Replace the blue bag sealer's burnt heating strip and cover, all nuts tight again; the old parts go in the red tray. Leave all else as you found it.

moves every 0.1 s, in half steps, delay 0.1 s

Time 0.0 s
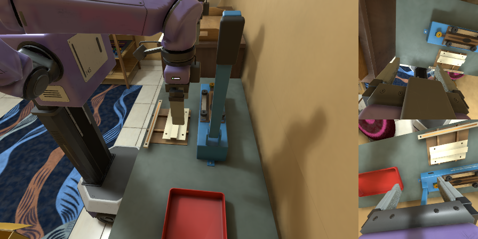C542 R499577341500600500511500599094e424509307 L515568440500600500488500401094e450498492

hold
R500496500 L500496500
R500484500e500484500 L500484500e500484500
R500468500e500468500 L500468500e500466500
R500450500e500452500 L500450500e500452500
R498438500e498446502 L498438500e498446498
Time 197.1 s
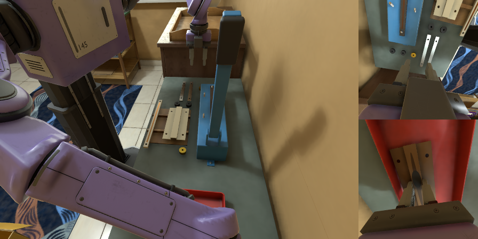C542 R510629268500600500400500510024e438537291 L517593437500600500401500511042e493506510

R500500500
hold
hold
R500500500500500500511
hold
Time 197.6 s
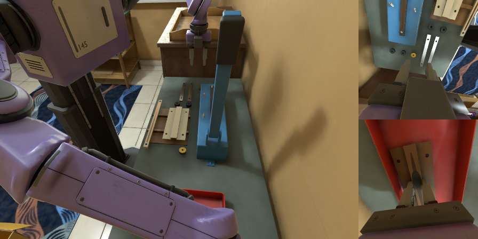C542 R510630268500600500400500510026e438537291 L517593437500600500401500511042e493506510

hold
hold
R498496501
R498472501
R499442503
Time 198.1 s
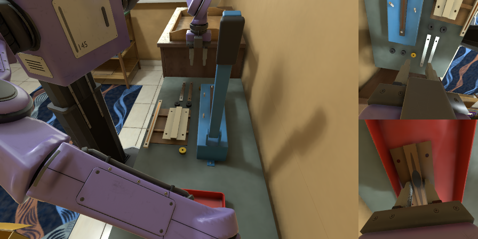C542 R510628268500600500400500510035e437537290 L517593437500600500401500511042e493506510

R494412515
R484404532
R466422563
R454452590e446448473
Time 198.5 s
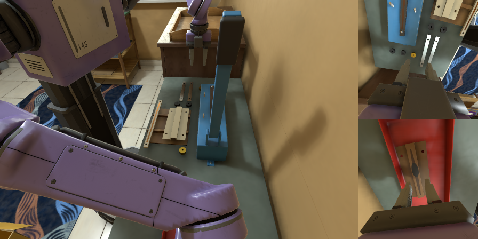C542 R507613273501600500400501510035e431525286 L517593437500600500401500511042e493506510

R446474608e449458478
R444482617e456468483
R442484617e464470488
R443484619e474472494
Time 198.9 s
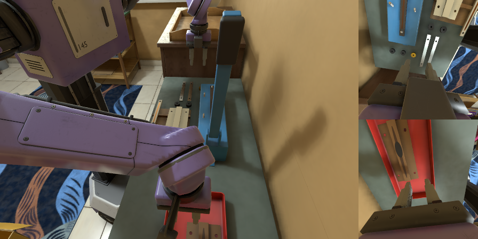C542 R498609293501600500400501510035e423519283 L517593437500600500401500511042e493506510

R449484621e488476500
R460484624
R477486626501502502500
R492490628
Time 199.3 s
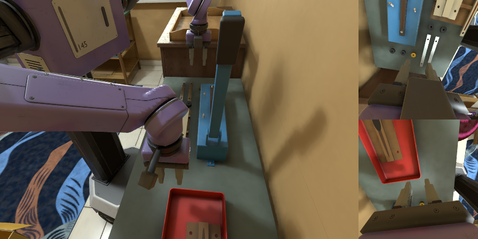C542 R491606314501600500401501510035e423514284 L517593437500600500401500511042e493506510

R506492630e566480539
R514492630e572484547
R516492631e573486553
R517490628e574484562
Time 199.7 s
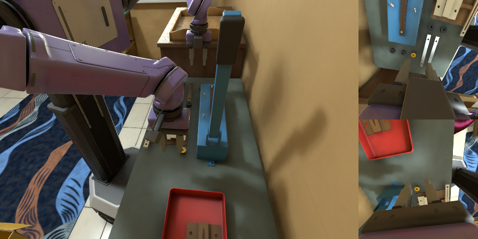C542 R493605337500600499401500511035e435510292 L517593437500600500401500511042e493506510

R517490628e573486569
R517490628e572490574
R517490628e568492579
R519492627502500499497e563496584
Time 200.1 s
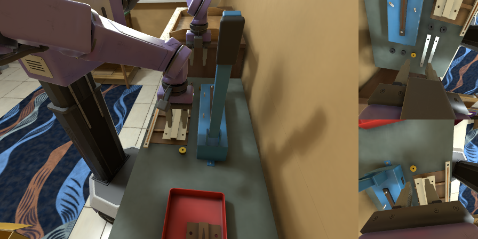C542 R497603359500600499401500511035e448508305 L517593437500600500401500511042e493506510

R529492624e561504587
R544494615e558514591
R573498592e552524588
R597502567e546540582
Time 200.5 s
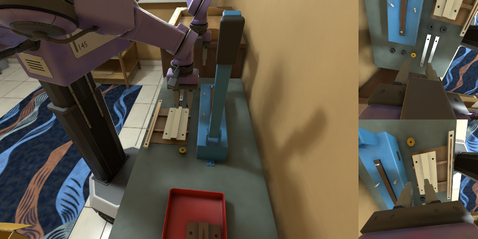C542 R504602380500600500401500511032e459509320 L517593437500600500401500511042e493506510

R613504546e539548577
R613504533e534556573
R593504523e525546564
R570502514e517536550
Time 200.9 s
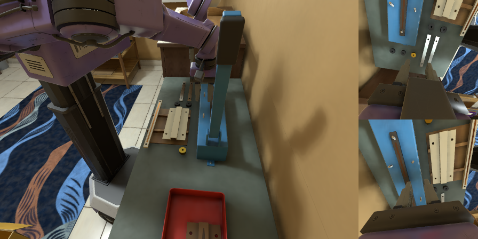C542 R523603387499600500401499511032e465518334 L517593437500600500401500511042e493506510

R540502505e510522529
Re503510510
R505500497
R503500496499500498500
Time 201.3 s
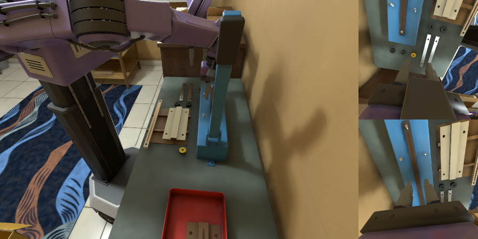C542 R528603388500600500401500511032e466521338 L517593437500600500401500511042e493506510

hold
hold
R502512499500502500500
R502526499
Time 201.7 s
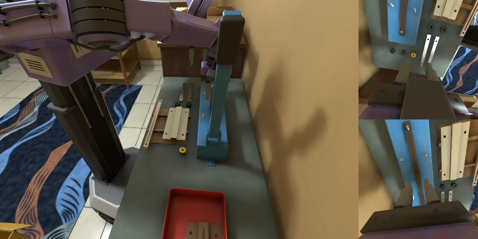C542 R528603388500600500401500511032e466521338 L517593437500600500401500511042e493506510

R502538499500502500500
R500540500
R500534500
R500528500
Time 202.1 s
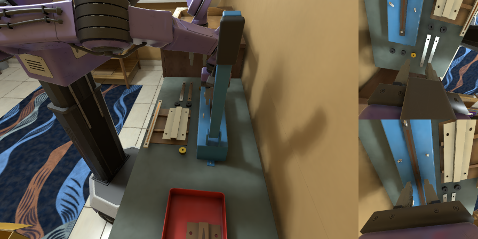C542 R528610388500600500401500512032e467525339 L517593437500600500401500511042e493506510

R500518500
R500510500
hold
hold
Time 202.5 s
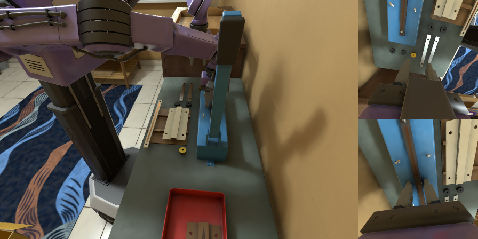C542 R528613388500600500401500512032e467526340 L517593437500600500401500511042e493506510

hold
R500498500500500500469
hold
hold
R502500499
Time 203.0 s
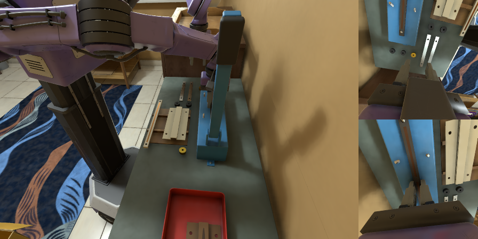C542 R528612388500600500401500512015e467526340 L517593437500600500401500511042e493506510

R502490499
R502472499e499486494
R502456499e496478489
R502448499e496474489
R502458499
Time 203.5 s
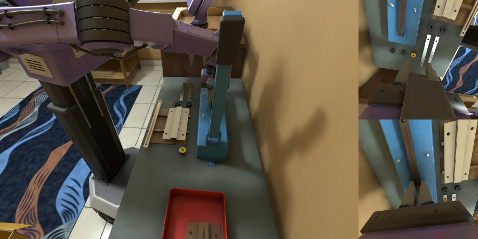C542 R528608388500600500401500512015e467523338 L517593437500600500401500511042e493506510

hold
R498490501
hold
hold
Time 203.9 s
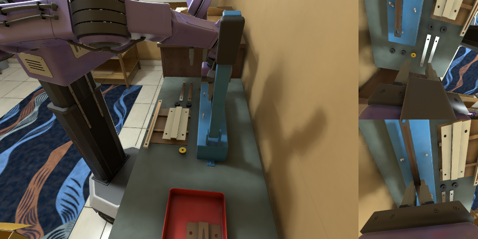C542 R528604388500600500401500512015e467521338 L517593437500600500401500511042e493506510

hold
R474492491
R446486485
R411486477
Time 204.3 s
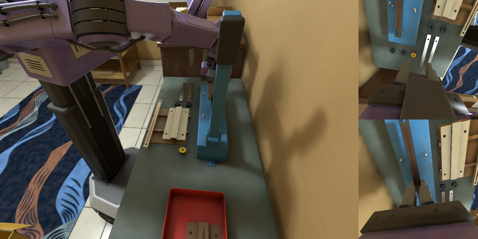C542 R526603387500600500401500512015e466518335 L517593437500600500401500511042e493506510

R389492471e468450424
R380498458
R387500442
R411504415
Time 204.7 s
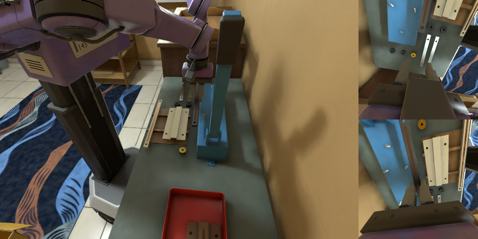C542 R508602382501600500401501512015e459509321 L517593437500600500401500511042e493506511

R439506392e443484408
R463506376e437496405
R475506370e435506408
R478508368e432510416
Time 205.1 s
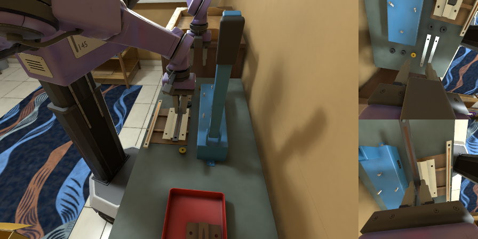C542 R497602363501600500401501512015e448507305 L517593437500600500401500511042e493506511

R481508368e429512423
R481508368e426514429
R482508370e422514436
R482508370e421516441
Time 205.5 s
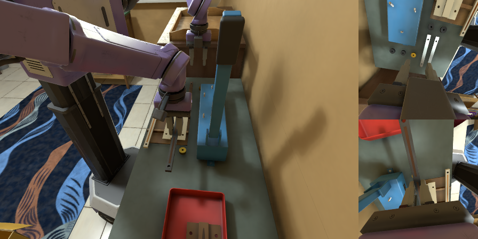C542 R494604340500600500401500512015e435510292 L517593437500600500401500511042e493506511

R483508367e423518449
R484506369e424520455
R484506369e431522463
R486508370e437524469
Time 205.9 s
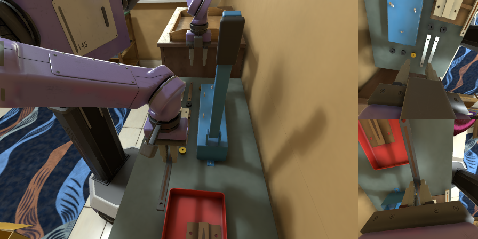C542 R490605317500600500401500512015e421514283 L517593437500600500401500511042e493506511

R494510370500502500500
R508514376
R523514386
R531512409
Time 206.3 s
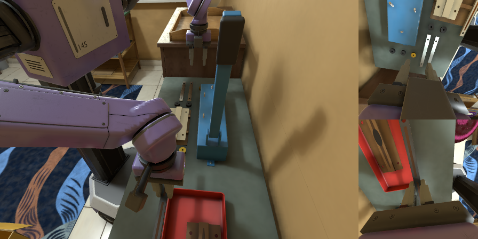C542 R490607295500600501401500513015e415517280 L517593437500600500401500511042e493506511

R531510437
R520504466
R508502486
hold
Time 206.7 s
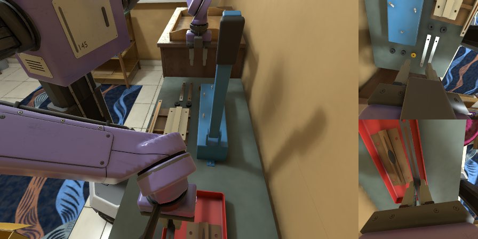C542 R494609284500600500401500513015e418519281 L517593437500600500401500511042e493506510

hold
hold
R502520478 L486520487500500500490
R503542457 L468540472
